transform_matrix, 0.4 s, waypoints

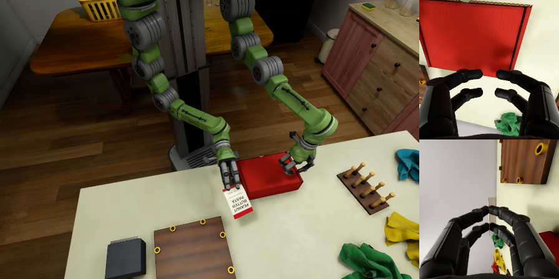R 618 -144 169, 92 -31 -23, -22 7 -97, 0, tips 18 -5 146, 18 6 146, -18 6 146, -18 -5 146. L 665 110 146, 2 -15 -99, 22 96 -14, 20, tips 18 18 130, 18 -18 131, -18 -18 131, -18 18 131. Base. Camera 905 -378 929, -55 28 -79, 49 87 -3
right matrix: -0.315 -0.219 0.924 0.618 -0.949 0.073 -0.306 -0.144 -0.001 -0.973 -0.231 0.169; gripper: 0.000; thumb: 0.018 -0.005 0.146; index: 0.018 0.006 0.146; middle: -0.018 0.006 0.146; ring: -0.018 -0.005 0.146
left matrix: -0.974 0.224 0.024 0.665 0.218 0.964 -0.152 0.110 -0.057 -0.142 -0.988 0.146; gripper: 0.020; thumb: 0.018 0.018 0.130; index: 0.018 -0.018 0.131; middle: -0.018 -0.018 0.131; ring: -0.018 0.018 0.131
base: 0.000 0.000 0.000

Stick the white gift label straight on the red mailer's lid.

right matrix: -0.466 -0.168 0.869 0.580 -0.885 0.086 -0.458 0.015 0.003 -0.982 -0.189 0.168; thumb: 0.018 0.006 0.140; index: 0.018 -0.011 0.137; middle: -0.018 -0.010 0.138; ring: -0.018 0.013 0.137
left matrix: -0.950 0.313 0.020 0.692 0.306 0.940 -0.152 0.116 -0.067 -0.138 -0.988 0.141; gripper: 0.021; thumb: 0.018 0.018 0.131; index: 0.018 -0.019 0.131; middle: -0.018 -0.019 0.131
